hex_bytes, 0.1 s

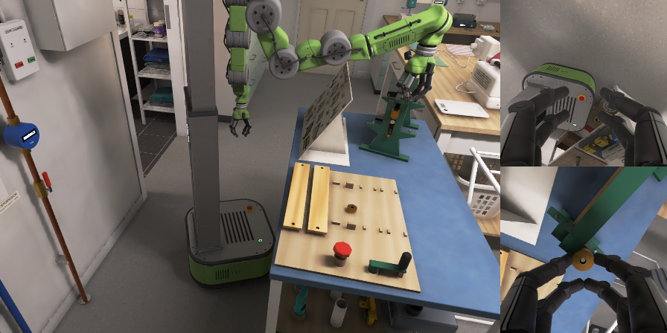R 578 460 1130, 0 100 0, 97 0 25, 22, tips 18 -19 147, 18 19 147, -18 7 142, -18 -7 142. L -28 970 1752, -1 98 -21, 91 10 40, 40, tips 18 28 147, 18 -27 147, -18 -27 147, -18 27 147. Base. Camera 1574, 2 56 83, 100 -3 0

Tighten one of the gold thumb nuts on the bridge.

8007C67F77FB7FDAD3F0A7F97C181A80083C81980080D8018007F3801800800800800800800AEB800800800800800800800800800800800800800800800
